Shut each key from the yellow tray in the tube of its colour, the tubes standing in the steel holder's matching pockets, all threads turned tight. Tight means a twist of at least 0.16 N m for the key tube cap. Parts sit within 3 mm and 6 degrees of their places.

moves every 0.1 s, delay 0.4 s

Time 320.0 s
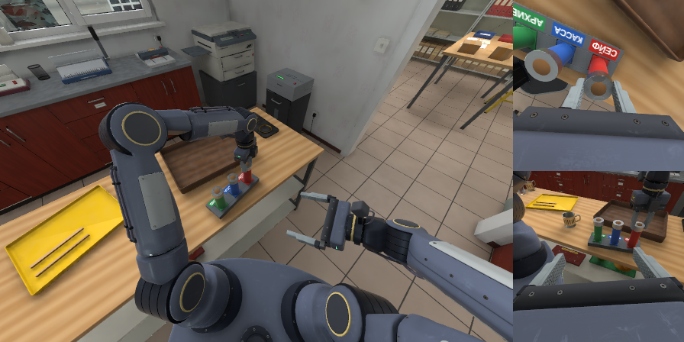C550 R527611304418536544543488590110e575536222 L489640371500600500547500588044e441551317

L499503499501549501500
L498502499501550501500
L498503499500549501500
L498503499500549501500
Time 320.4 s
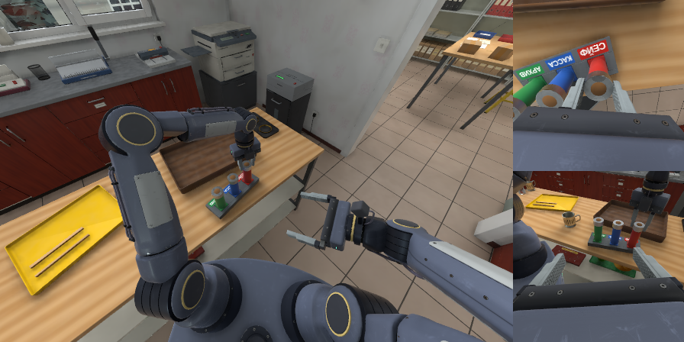C550 R527611304418536544543488590110e575536222 L489640371501600500592499539044e438553319

L498502499500548501500
L498502499501549501500
L498503500501549501500
L499503500501549501500
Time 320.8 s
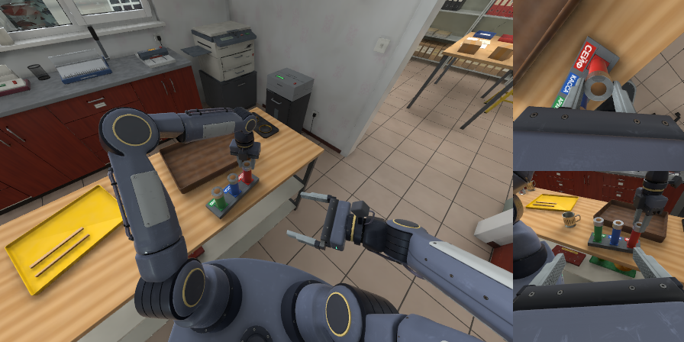C550 R527611304418536544543488590110e575536222 L489640371501600500596499471044e435556320

L499502500501548501500
L499502500501549501500
L498502500501550501500
L499502500502549501500
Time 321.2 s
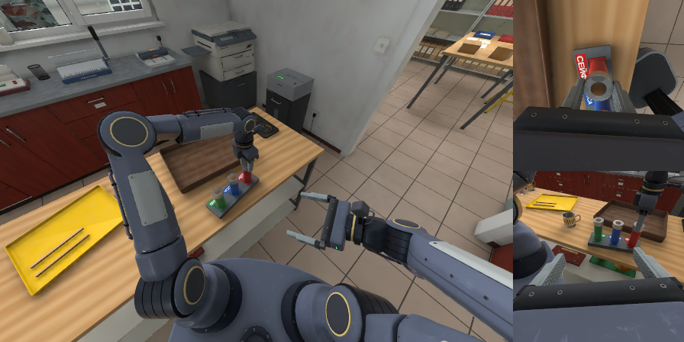C550 R527611304418536544543488590110e575536222 L489640371501600500555499417044e432559322

L499502500502548501500
L499503500502550501500
L499502500501549501500
L499502500501549500500
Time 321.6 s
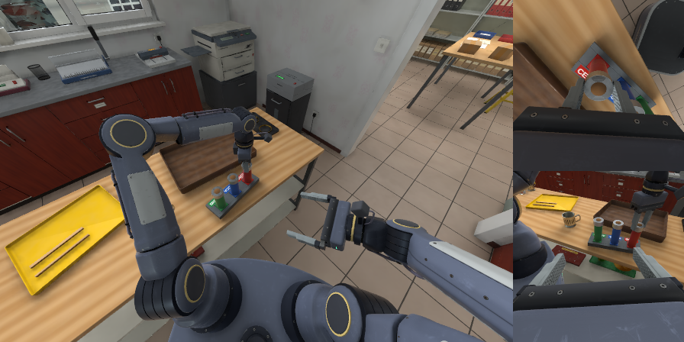C550 R527611304418536544543488590110e575536222 L489640371501600499490499401044e429562324

L499503500501550500500
L500503500501550500500
L500502500501549500500
L500502499501548500500
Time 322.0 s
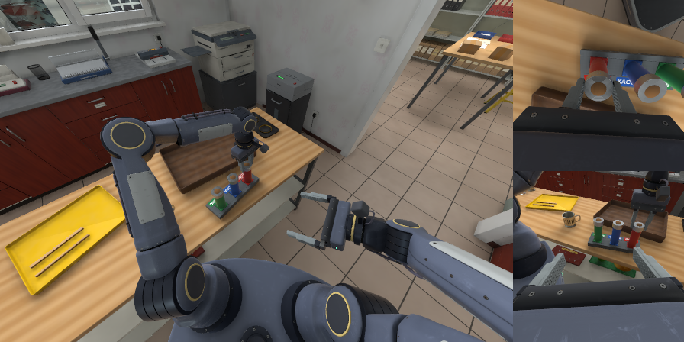C550 R527611304418536544543488590110e575536222 L489640371500600500429500429044e427565326

L500502499501549500500
L499503499501548500500
L499503499500549500500
L499503499500549500500
